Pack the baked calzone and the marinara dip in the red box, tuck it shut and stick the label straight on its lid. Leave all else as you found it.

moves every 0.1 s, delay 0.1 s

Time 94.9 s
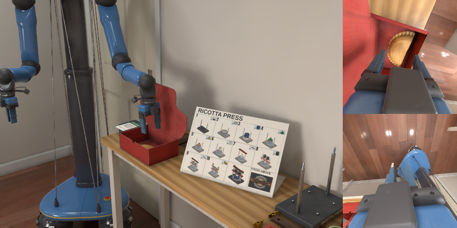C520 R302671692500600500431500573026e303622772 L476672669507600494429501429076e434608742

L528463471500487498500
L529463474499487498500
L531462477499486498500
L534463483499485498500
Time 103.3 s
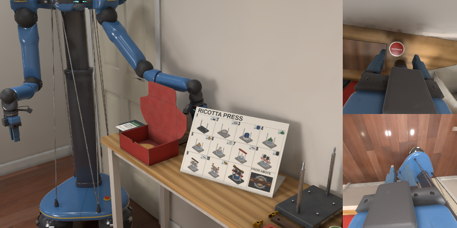C520 R302697692500600500431500573026e303645772 L538688709519597514559500419076e463619748

R499520500e500520500 L500519500e500520500
R500517500e500520500 L500517500e499520500
R500512500e500519500 L500513500e499521500
R500506500e500512500 L500506500e499513500
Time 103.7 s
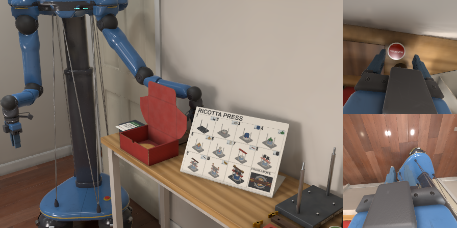C520 R302706692500600500431500573026e303656772 L538697709519597514559500419076e463630748

hold
hold
L499501501
hold
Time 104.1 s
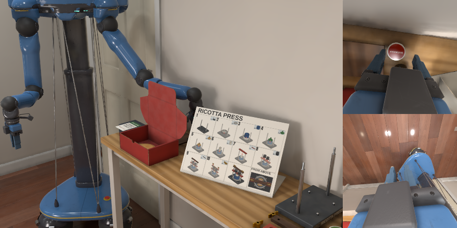C520 R302706692500600500431500573026e303657772 L538697709519597514559500419076e463631748

hold
hold
hold
hold
hold
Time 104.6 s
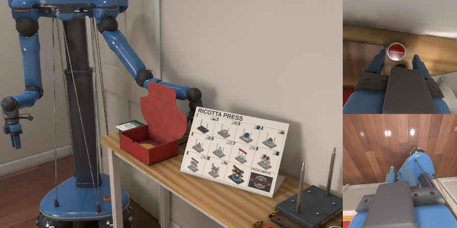C520 R302706692500600500431500573026e303657772 L537697709519597514559500419076e462631748

hold
hold
hold
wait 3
L500499500500500500504
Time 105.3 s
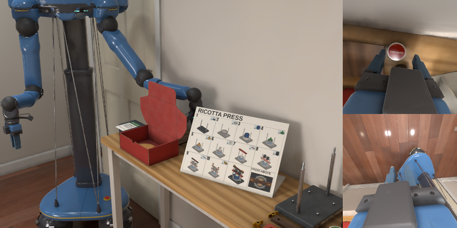C520 R302706692500600500431500573026e303657772 L537697709519597514559500419076e462631748

L499500502
L497500503
L497501504
L497502504
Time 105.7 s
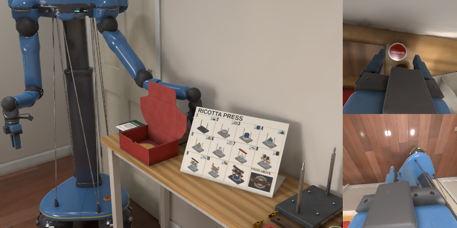C520 R302706692500600500431500573026e303657772 L537697710519597514559500419080e461632749

L499506504
L501510502
L502512502
L503513502500500499500
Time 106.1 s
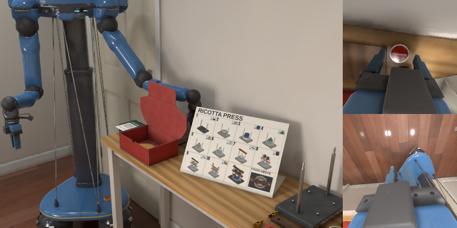C520 R302706692500600500431500573026e303657772 L537700711519597514559500419080e461633749

L502511501
L501507501
L500503501
L500501500
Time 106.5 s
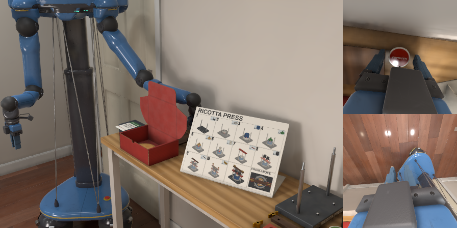C520 R302706692500600500431500573026e303657772 L537705711520597514559500419080e462632749

L500500500500500500472
hold
hold
hold
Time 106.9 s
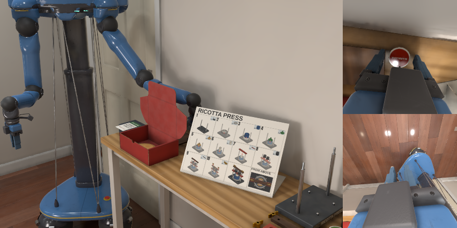C520 R302706692500600500431500573026e303657772 L537705711520597514559500419080e462632749

hold
hold
hold
hold
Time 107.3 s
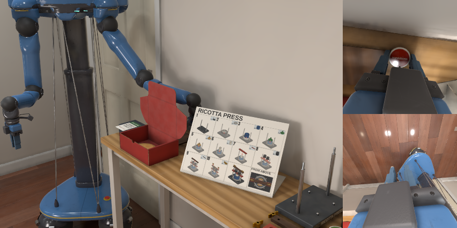C520 R302706692500600500431500573026e303657772 L537705711520597514559500419056e462632749

L500500500500500500495
hold
hold
hold
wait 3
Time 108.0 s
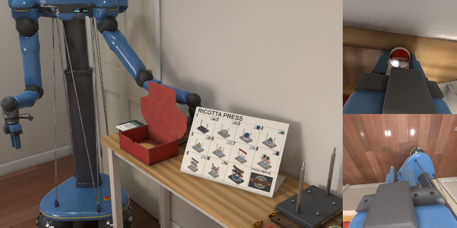C520 R302706692500600500431500573026e303657772 L537705711520597514559500419056e462632749

hold
L500501500
hold
hold
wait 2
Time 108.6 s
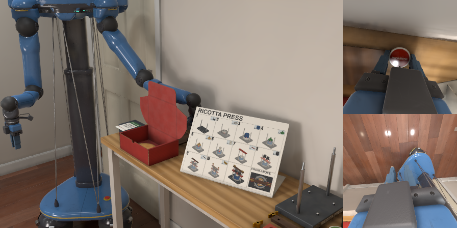C520 R302706692500600500431500573026e303657772 L537705711520597514559500419056e462632749

hold
hold
hold
hold
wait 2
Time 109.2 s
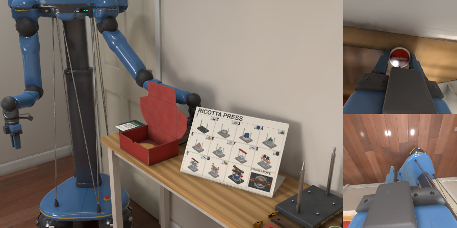C520 R302706692500600500431500573026e303657772 L537705711520597514559500419056e462632749

hold
hold
R500499500 L500500500
R500496500e500495500 L500496500e501494499
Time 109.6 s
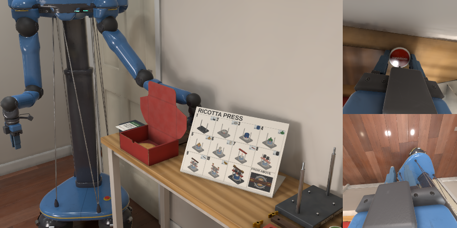C520 R302706692500600500431500573026e303657772 L537705711520597514559500419056e462632749

R500489500e500488500 L500490500e501487499
R500482501e500482500 L500482500e501481499
R500477501e500480500 L499476500e500480500
R500473501e500479499 L499472500e499480501
